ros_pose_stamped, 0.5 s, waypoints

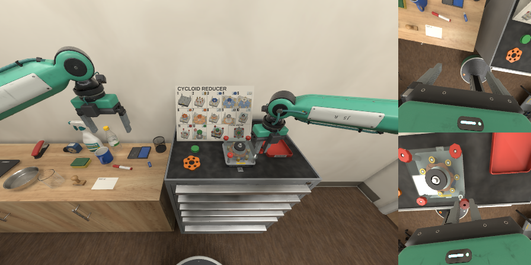R 513 -261 119, 0 1 -100, 11 -99 -1, 23. L 510 306 237, 0 0 -100, 0 -100 0, 110. Base. Camera 140 0 529, 76 -1 -65, -1 -100 0
right_pose: {position: {x: 0.5132, y: -0.2613, z: 0.1185}, orientation: {x: -0.998, y: -0.055, z: -0.001, w: 0.003}}
right_gripper: {position: 0.0231}
left_pose: {position: {x: 0.5101, y: 0.3062, z: 0.2365}, orientation: {x: 1.000, y: 0.000, z: -0.001, w: 0.001}}
left_gripper: {position: 0.1100}
base: {forward: 0.0000, left: 0.0000, turn_left: 0.000}

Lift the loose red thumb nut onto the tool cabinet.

right_pose: {position: {x: 0.5045, y: -0.3197, z: 0.0811}, orientation: {x: -0.880, y: 0.474, z: 0.001, w: 0.004}}
right_gripper: {position: 0.0120}
left_pose: {position: {x: 0.5099, y: 0.3049, z: 0.2370}, orientation: {x: 1.000, y: 0.000, z: -0.001, w: 0.000}}
